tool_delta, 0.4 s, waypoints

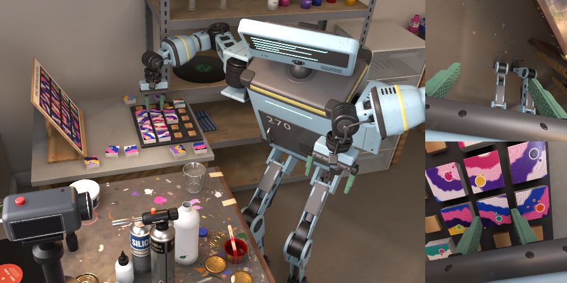R -195 987 1608, 3 99 -13, -96 -1 -29, 48. L 372 813 974, -1 100 1, -82 -2 58, 110. Base. Camera 1026, 3 58 81, 100 -5 0

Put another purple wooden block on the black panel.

R511508475501499492500 L500500500502500500500 B500500500
